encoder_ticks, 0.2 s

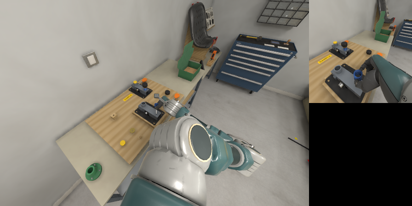R joints -53 19 49 130 15 -54 91, 233 -522 188, 57 -2 -82, 0 -100 2, 15, tips 15 25 124, 16 66 125, 6 45 63, -10 43 56, -22 42 50. Torso joints 811. Base. Head -68 49. Camera 77 -77 750, 24 -61 -75, -93 -37 0
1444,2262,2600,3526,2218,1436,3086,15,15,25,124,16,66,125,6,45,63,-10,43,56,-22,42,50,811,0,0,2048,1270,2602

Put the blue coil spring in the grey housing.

1464,2242,2598,3516,2216,1443,3058,0,16,35,121,17,55,122,6,45,63,-10,43,56,-22,42,50,812,0,0,2048,1270,2602
